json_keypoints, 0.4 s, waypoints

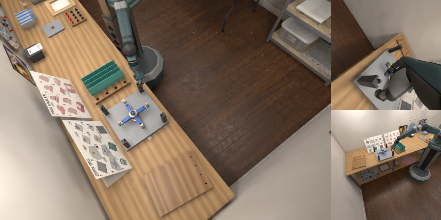R 573 -527 967, -25 -22 -94, 93 -32 -17, 30, tips 16 16 124, 15 78 125, 7 44 74. Base. Camera 1223 -987 2100, -30 31 -90, 82 56 -8
{"arm": {"points": [602.3, -501.1, 1080.7, 549.5, -519.3, 971.6, 596.1, -535.4, 963.2], "thumb": [15.6, 15.6, 124.2], "index": [15.3, 77.6, 125.4], "middle": [6.6, 43.6, 73.9]}, "base": [0.0, 0.0, 0.000]}

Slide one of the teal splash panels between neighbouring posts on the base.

{"arm": {"points": [602.0, -501.4, 1080.6, 542.4, -517.2, 972.7, 602.6, -538.0, 961.9], "thumb": [14.6, 4.5, 125.2], "index": [18.6, 91.1, 126.4], "middle": [5.1, 51.1, 97.1]}}
